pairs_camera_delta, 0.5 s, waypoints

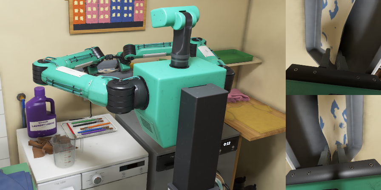R -153 -154 2056, -39 39 83, -30 -91 29, 20. L -324 -129 1967, -38 38 84, 28 92 -29, 18. Base. Camera 991, 5 -93 -38

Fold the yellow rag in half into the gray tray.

R: position x=+13 y=-13 z=-29 rotation rx=+0.1 ry=+0.0 rz=+0.0 | L: position x=+14 y=-13 z=-29 rotation rx=+0.0 ry=+0.0 rz=-0.2 grip=+3 | base forward=+0 left=+0 turn_left=+0.0
